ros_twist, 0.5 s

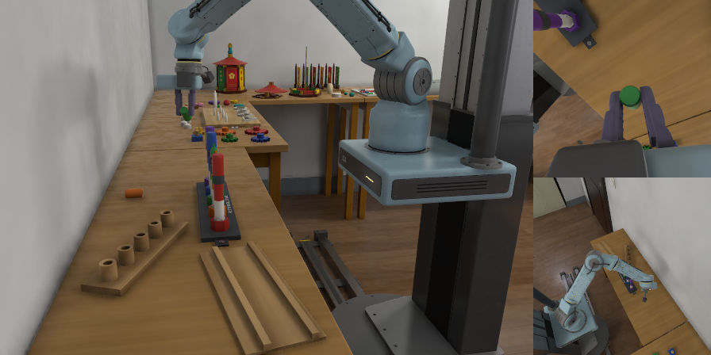R 592 -57 171, 5 10 -99, 94 -35 1, 20. Base. Camera 595 1098 361, -16 -94 -30, -99 17 0

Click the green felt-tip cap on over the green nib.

twist: {linear: {x: -0.051, y: 0.243, z: 0.041}, angular: {x: 0.79, y: -0.49, z: -0.72}}
gripper: {position: 0.000}
cmd_vel: {linear: {x: 0.000, y: 0.000}, angular: {z: 0.000}}
